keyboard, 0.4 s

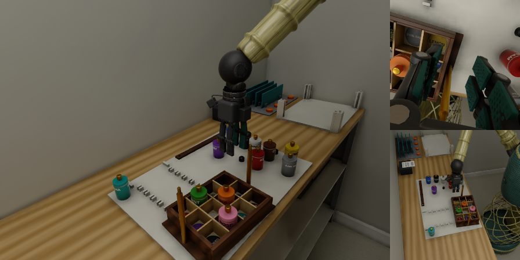R 94 362 620, -1 100 -1, 76 1 65, 44. Base. Camera 1390, -3 44 90, 100 6 0

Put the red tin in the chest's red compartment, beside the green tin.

> d61 f19 w66
